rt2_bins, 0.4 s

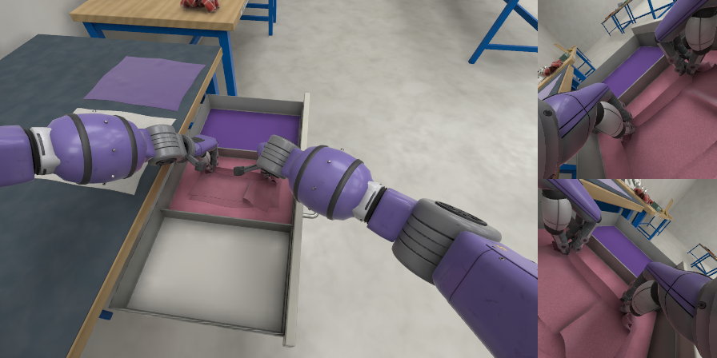R 585 59 722, 3 1 -100, 98 21 3, 0, tips 14 40 125, 22 50 126, 4 50 125, -13 47 122. L 591 216 722, 3 -1 -100, -96 26 -3, 0, tips 15 -39 125, 22 -51 126, 5 -50 125, -13 -47 122. Base. Head 6 54. Camera 167 7 1278, 58 6 -81, 10 -99 0

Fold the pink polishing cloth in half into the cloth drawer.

0 132 127 132 131 113 131 255 128 128 128 128 128 128 128 128 128 128 128 128 131 127 131 123 114 135 254 128 128 128 128 128 128 128 128 128 128 128 128 128 128 128 128 128
